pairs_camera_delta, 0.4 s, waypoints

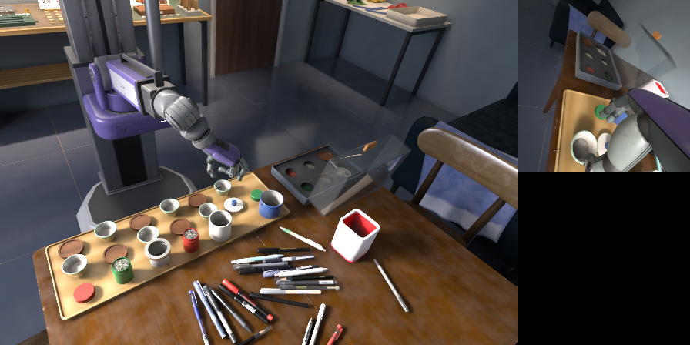R -93 5 917, -10 76 65, 99 4 9, 60, tips 15 10 122, 24 85 123, 6 86 123, -9 32 79, -18 32 70. Base. Camera 682, 10 -76 -64

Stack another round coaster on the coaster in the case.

position x=-76 y=+36 z=-29 rotation rx=+0.0 ry=-1.2 rz=-0.8 grip=+1 thumb thumb_x=+0 thumb_y=+0 thumb_z=+0 index index_x=+0 index_y=+0 index_z=+0 middle middle_x=+0 middle_y=+0 middle_z=+0 ring ring_x=+0 ring_y=+0 ring_z=+0 little little_x=+0 little_y=+0 little_z=+0 | base forward=+0 left=+0 turn_left=+0.0
